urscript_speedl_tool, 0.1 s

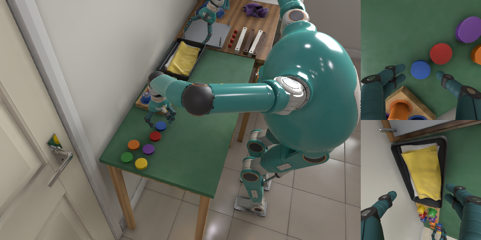R 88 872 1325, -48 86 -17, 82 38 -43, 100, tips 0 -59 146, 12 58 147, -12 57 147. L -74 970 818, 1 100 0, -90 1 -43, 61, tips 0 40 145, 12 -39 147, -12 -39 147. Base. Camera 1009, 1 76 65, 100 -1 0

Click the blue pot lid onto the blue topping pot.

speedl(in_tool([0.000, 0.000, 0.000, 0.00, 0.00, 0.00]), a=5) # right
rq_move(53) # right
set_thumb([0.000, 0.000, 0.000]) # right
set_index([0.000, 0.000, 0.000]) # right
set_middle([0.000, 0.000, 0.000]) # right
speedl(in_tool([-0.006, 0.008, 0.031, 0.00, 0.00, 0.00]), a=5) # left
rq_move(130) # left
set_thumb([0.000, 0.000, 0.000]) # left
set_index([0.000, 0.000, 0.000]) # left
set_middle([0.000, 0.000, 0.000]) # left
set_base([0.000, 0.000, 0.00])
